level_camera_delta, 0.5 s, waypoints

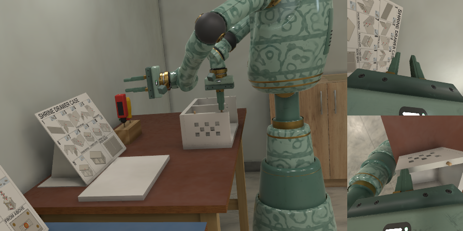R 155 327 1618, 0 100 0, -98 0 21, 0. L -186 184 1488, -100 1 7, -1 -100 0, 26. Base. Camera 1297, -2 21 98, 99 11 0

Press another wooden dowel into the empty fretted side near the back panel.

R503478560500500499501 L498501499500500500500 B500500500
